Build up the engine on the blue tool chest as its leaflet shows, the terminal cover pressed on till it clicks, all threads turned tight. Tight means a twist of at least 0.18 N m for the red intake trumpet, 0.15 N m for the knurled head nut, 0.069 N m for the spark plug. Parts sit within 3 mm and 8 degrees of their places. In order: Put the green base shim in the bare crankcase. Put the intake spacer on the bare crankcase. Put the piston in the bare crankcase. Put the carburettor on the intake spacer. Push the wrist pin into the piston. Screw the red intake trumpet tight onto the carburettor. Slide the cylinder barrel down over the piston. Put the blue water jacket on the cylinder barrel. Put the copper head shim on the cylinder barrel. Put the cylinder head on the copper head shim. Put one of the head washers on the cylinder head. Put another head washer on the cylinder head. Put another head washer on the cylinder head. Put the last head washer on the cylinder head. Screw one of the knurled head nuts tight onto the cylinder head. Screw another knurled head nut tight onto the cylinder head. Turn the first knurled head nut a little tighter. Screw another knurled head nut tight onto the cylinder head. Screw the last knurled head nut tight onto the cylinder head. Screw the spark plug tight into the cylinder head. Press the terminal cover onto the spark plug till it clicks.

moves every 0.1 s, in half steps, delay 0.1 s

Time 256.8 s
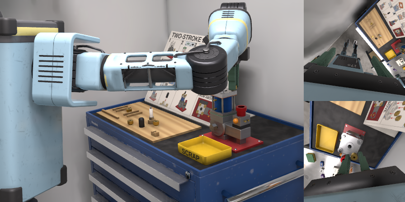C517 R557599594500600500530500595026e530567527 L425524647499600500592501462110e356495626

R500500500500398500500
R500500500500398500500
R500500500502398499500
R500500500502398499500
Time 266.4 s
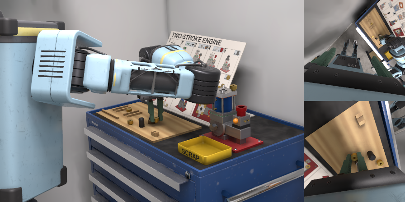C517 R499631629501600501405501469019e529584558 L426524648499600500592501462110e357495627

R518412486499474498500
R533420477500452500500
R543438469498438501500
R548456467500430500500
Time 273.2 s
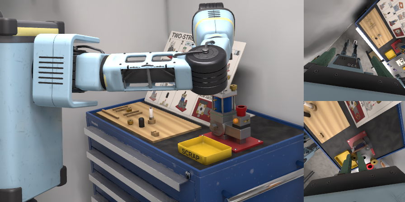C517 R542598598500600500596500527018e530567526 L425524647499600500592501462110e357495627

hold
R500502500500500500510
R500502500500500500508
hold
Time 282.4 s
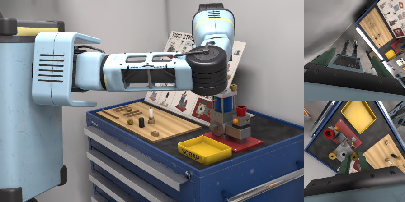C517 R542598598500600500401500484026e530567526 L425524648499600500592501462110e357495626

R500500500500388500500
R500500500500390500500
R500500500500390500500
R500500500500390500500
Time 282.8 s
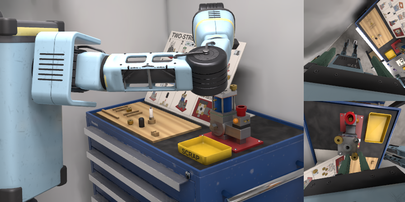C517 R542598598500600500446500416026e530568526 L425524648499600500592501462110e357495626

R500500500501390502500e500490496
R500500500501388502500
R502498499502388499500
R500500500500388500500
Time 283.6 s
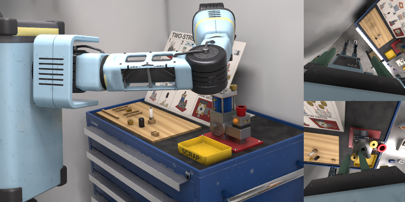C517 R542598598500600500582500443026e530567526 L425524648499600500592501462110e357495626

hold
R500500500500500500483
hold
hold
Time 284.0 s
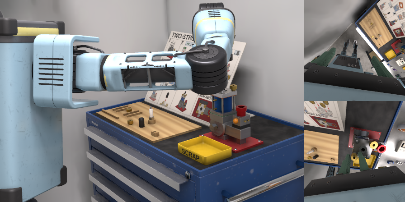C517 R542598598500600500583500444019e530567526 L425524648499600500592501462110e357495626

hold
R500500500500526500500
R500500500500570500500
R500500500500600500500
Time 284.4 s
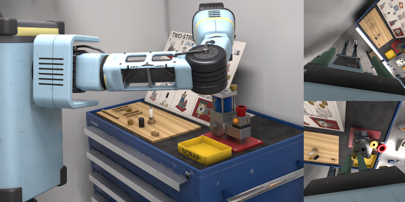C517 R542598598500600500578500438018e530567526 L425524648499600500592501462110e357495626

R500500500500608500500
R500500500500610500500
R500500500500612500500
R501500502500612500500
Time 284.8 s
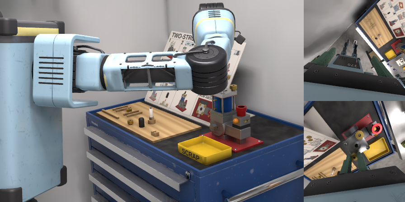C517 R542598598500600500511500401018e530567525 L425524647499600500592501462110e357495626

R501500502500610500500
R501500502500610500500
R501500502500612500500
R501500502500612500500
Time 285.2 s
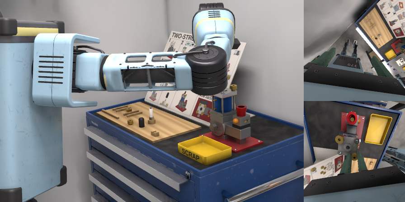C517 R542598597500600500434500425018e530567526 L425524647499600500592501462110e357495626

R501500502500610500500
R501500502500610500500
R501500502500612500500
R501500502500612500500
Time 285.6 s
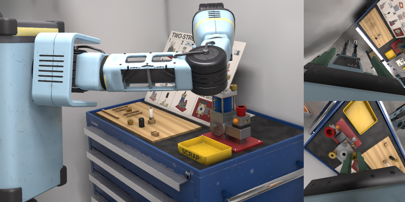C517 R542598597500600500400500498018e530567525 L425524647499600500592501462110e357495626

R501500502500612500500
R501500502500612500500
R501500502500610500500
R501500502498610501500
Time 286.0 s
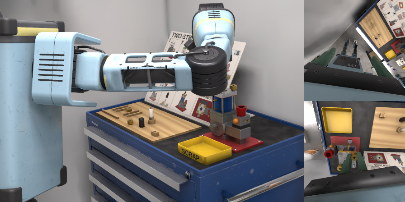C517 R542598598500600500432500574018e530567525 L425524647499600500592501462110e357495627

R501500502498610501500e501494502
R501500502500612500500
R501500502499612498500
R503500501499610498500
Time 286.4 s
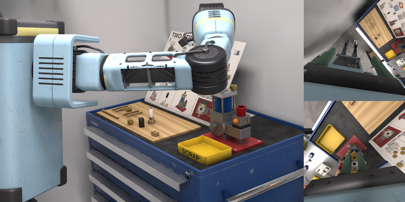C517 R542598598500600500509500600018e530567525 L425524647499600500592501462110e357495626

R501500502500610500500
R501500502500612500500
R501500502500612500500
R501500502500586500500
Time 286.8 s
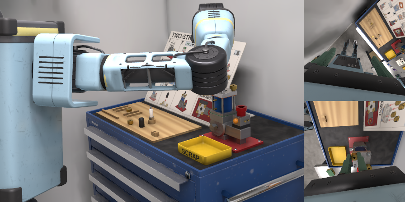C517 R542598598500600500580500560018e530567526 L425524647499600500592501462110e357495627

R501500502500542500500
hold
hold
R501500502500500500510
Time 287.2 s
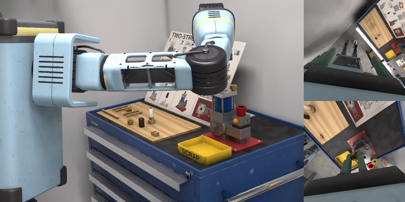C517 R542598598500600500597500525018e530567526 L425524647499600500592501462110e357495626

R501500502500500500508
hold
hold
R499500498500492500500
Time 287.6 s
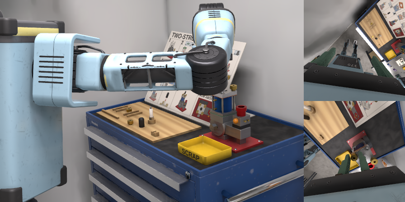C517 R542599598500600500597500525026e530567526 L426524648499600500592501462110e357495627

R499500498500452500500
R500500500500412500500
R500500500500394500500
R500500500500390500500
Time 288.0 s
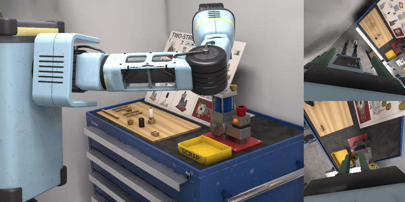C517 R542598598500600500583500556026e530567526 L425524647499600500592501462110e357495626

R500500500500388500500
R500500500500388500500
R502500499500388500500
R500500500500388500500
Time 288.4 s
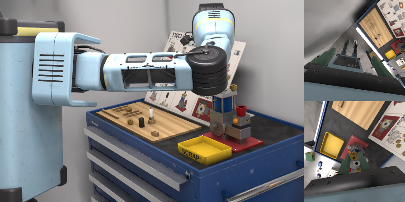C517 R542598598500600500514500599026e530567526 L425524648499600500592501462110e357495626

R500500500500390500500
R500500500500390500500
R500500500500390500500e500492496
R500500500501390502500
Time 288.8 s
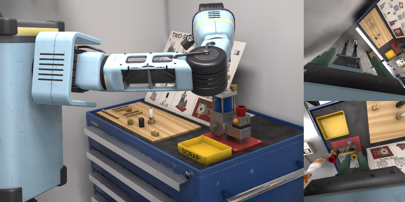C517 R542598598500600499436501577026e530568526 L425524648499600500592501462110e357495626

R500498500501390502500
R500500500500388500500
R500500500502388499500
R500500500500390500500
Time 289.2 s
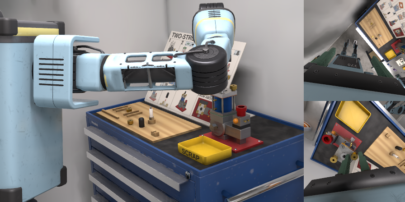C517 R542598598500600500400500504026e530567526 L425524647499600500592501462110e357495627

R500500500500390500500
R500500500501388502500
R500500500500390500500
R500500500500390500500
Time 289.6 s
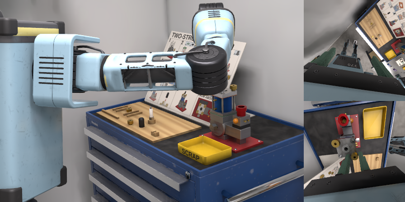C517 R542598598500600500430500429026e530567526 L425524648499600500592501462110e357495627

R500500500500390500500
R500500500500388500500
R500500500500388500500
R500500500500390500500
